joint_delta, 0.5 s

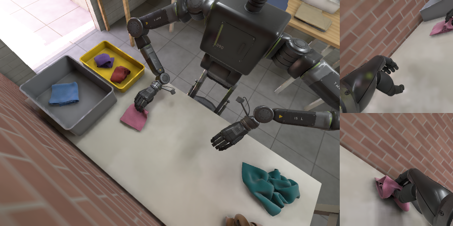R joints 47 52 -108 107 -54 -76 126, 449 -227 39, 75 1 -66, 66 1 75, 5, tips 9 42 122, 21 61 125, 3 63 126, -13 58 122, -27 56 109. L joints 96 72 -125 138 13 -44 80, 376 202 153, 22 -10 -97, -90 37 -25, 49, tips 15 -15 124, 21 -79 125, 4 -80 126, -13 -79 121, -27 -82 109. Torso joints 350. Base. Camera 719 106 892, -38 -20 -90, -60 80 7

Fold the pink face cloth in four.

R500499502498502501500495t508513495i499488496m501491497r501497498l500502500 L500500500500500500500501t500500500i500501500m500500500r500501500l500501500 B500500500
